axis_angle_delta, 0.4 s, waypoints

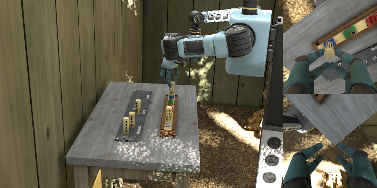R 339 -382 179, 0 0 -100, 86 -50 0, 34, tips 18 -25 131, 19 25 131, -19 25 131, -19 -26 131. L 416 -151 103, 1 -1 -100, 33 94 -1, 19, tips 18 16 130, 19 -19 131, -19 -8 128, -19 7 128. Base. Camera -30 1675 734, 29 -89 -35, -95 -31 1

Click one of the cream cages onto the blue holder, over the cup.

right position: 0.0 0.0 0.0; rotation: 0.70 0.42 -0.57 0.1; gripper: 3.5; thumb: 0.0 0.0 0.0; index: 0.0 0.0 0.0; middle: 0.0 0.0 0.0; ring: 0.0 0.0 0.0
left position: 0.0 -0.1 -0.4; rotation: 0.36 0.93 -0.01 0.5; gripper: 0.4; thumb: 0.0 -0.7 -0.2; index: 0.0 1.3 -0.4; middle: 0.0 0.1 0.0; ring: 0.0 -0.1 0.0
base: 0.0 0.0 0.0
